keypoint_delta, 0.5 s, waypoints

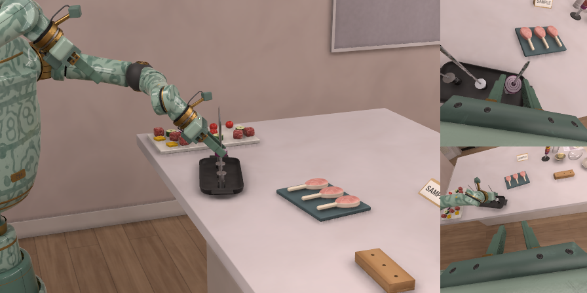R -293 343 1559, 66 70 27, 38 -1 -92, 34. L -4 617 1826, 71 70 2, 3 0 -100, 34. Base. Camera 734, 0 32 95, 100 1 0

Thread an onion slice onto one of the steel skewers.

R500500500 L500549500500499504500499495
